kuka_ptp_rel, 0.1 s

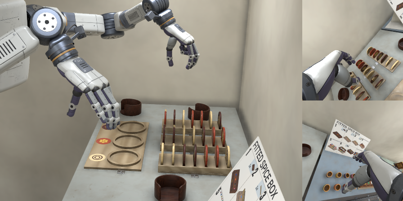R joints 74 46 -53 108 -124 95 -132, 586 -215 1138, 0 0 -100, 100 0 0, 96, tips 15 -12 123, 21 106 124, 4 106 125, -13 107 122, -28 104 102. L joints 61 70 -42 108 66 -82 34, 553 391 1118, -1 0 -100, -100 -8 1, 50, tips 15 -14 124, 24 -77 125, 6 -81 125, -10 -40 66, -22 -39 60. Torso joints 740. Base. Camera 1105 -1005 1511, -40 85 -33, 90 44 2

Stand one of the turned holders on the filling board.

R: PTP_REL {A1 0.03, A2 -0.06, A3 -0.02, A4 0.01, A5 -0.03, A6 0.05, A7 0.04}
L: PTP_REL {A1 -2.80, A2 2.04, A3 -0.10, A4 -2.19, A5 0.57, A6 4.03, A7 -1.66}
L: GRIP(32.5)
L: SET_thumb({thumb_x 0.0, thumb_y -3.1, thumb_z 0.1})
L: SET_index({index_x -0.1, index_y -3.3, index_z 0.0})
L: SET_middle({middle_x 0.0, middle_y 3.5, middle_z 0.0})
